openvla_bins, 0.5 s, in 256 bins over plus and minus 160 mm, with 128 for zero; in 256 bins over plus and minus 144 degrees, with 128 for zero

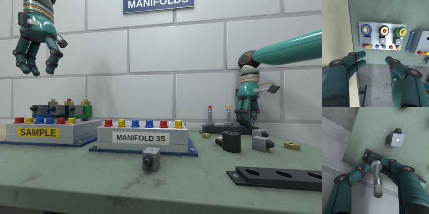R 337 57 413, -1 100 1, -91 -1 -42, 21, tips 0 -20 145, 12 18 147, -12 18 147. L -357 -113 318, 1 100 1, 99 -1 -10, 44, tips 0 32 146, 12 -30 147, -12 -30 147. Base. Head 6 0. Camera 105, 0 -100 0

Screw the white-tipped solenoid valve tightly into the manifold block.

128 103 128 128 128 128 12 128 128 128 128 127 128 128 127 128 128 128 128 128 128 128 91 128 128 128 128 128 128 128 128 128 128 128 128 128 128
